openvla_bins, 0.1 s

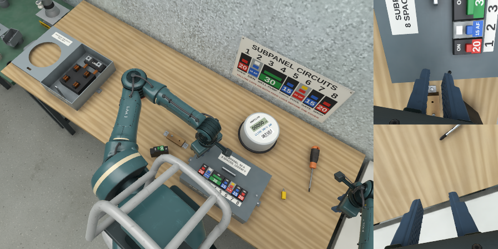R 543 285 998, -1 41 91, 65 -69 32, 36. L 69 102 1082, -1 42 91, -78 57 -27, 18. Base. Camera 1977, 1 -42 -91

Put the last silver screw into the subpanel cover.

128 128 128 128 128 128 84 113 117 133 128 113 94 41 128 128 128
